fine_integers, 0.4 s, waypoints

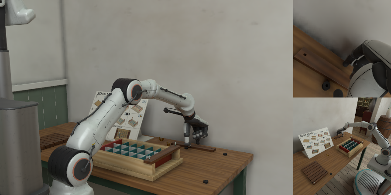R 876 -67 23, 1 -1 -100, 100 -3 1, 46, tips 23 30 159, 21 133 178, 9 62 105, -14 57 94, -31 55 85. Base. Camera -652 -774 558, 83 54 -16, 54 -84 -2
87647,-6670,2288,22434,21812,90,4572,2280,3022,15870,2140,13255,17803,871,6193,10519,-1412,5685,9409,-3053,5537,8456,0,0,0

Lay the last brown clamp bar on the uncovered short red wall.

88381,-7103,2338,22423,21798,105,3803,2314,3169,15450,2146,11887,17793,872,6193,10532,-1412,5686,9311,-3004,5547,8399,6,-11,1
